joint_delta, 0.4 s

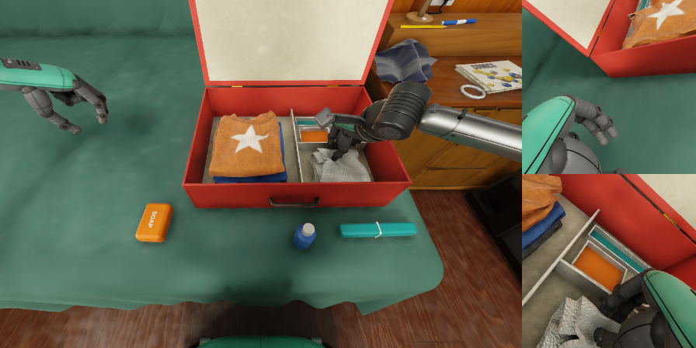R joints 100 57 -84 112 49 -68 62, 621 -187 41, -8 0 -100, 100 -1 -8, 6, tips 18 38 124, 24 60 126, 4 56 125, -10 41 59, -22 40 53. L joints 85 75 -49 93 102 -68 -34, 618 359 148, 0 0 -100, -69 73 0, 34, tips 15 -23 125, 24 -71 125, 7 -72 126, -10 -40 66, -22 -39 59. Torso joints 22. Base. Head 0 27. Camera 294 0 436, 56 0 -83, 0 -100 0

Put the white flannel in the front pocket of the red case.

R502502503504509493497516t496489501i499505500m504510501r500500506l500499505 L500500500500500500500501t500500500i500500500r500500499l500500500 B500500500
